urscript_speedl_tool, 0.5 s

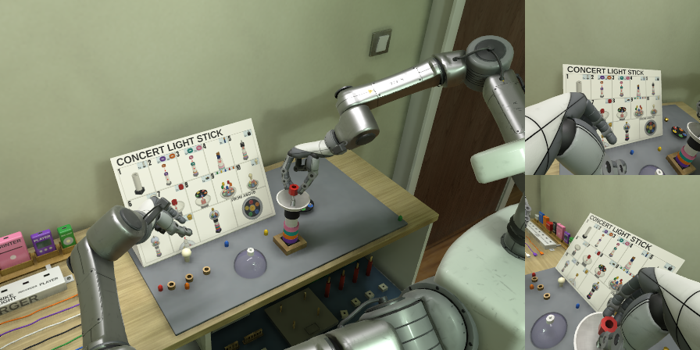R 105 772 1009, -22 95 -22, -84 -6 55, 17, tips 16 33 134, 25 67 135, 6 66 135, -11 47 60. L -157 740 815, 62 71 33, 46 0 -89, 13, tips 15 -30 134, 16 -71 135, 7 -47 80, -11 -43 71. Base. Camera 986, 2 59 81, 100 -3 0

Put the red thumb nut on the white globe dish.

speedl(in_tool([-0.008, -0.003, 0.020, 0.02, 0.03, 0.01]), a=5) # right
rq_move(250) # right
set_thumb([0.000, 0.000, 0.000]) # right
set_index([0.000, 0.000, 0.000]) # right
set_middle([0.000, 0.000, 0.000]) # right
set_ring([0.000, 0.000, 0.000]) # right
speedl(in_tool([0.000, 0.000, 0.000, 0.00, 0.00, 0.00]), a=5) # left
rq_move(224) # left
set_thumb([0.000, 0.000, 0.000]) # left
set_index([0.000, 0.000, 0.000]) # left
set_middle([0.000, 0.000, 0.000]) # left
set_ring([0.000, 0.000, 0.000]) # left
set_base([0.000, 0.000, 0.000])
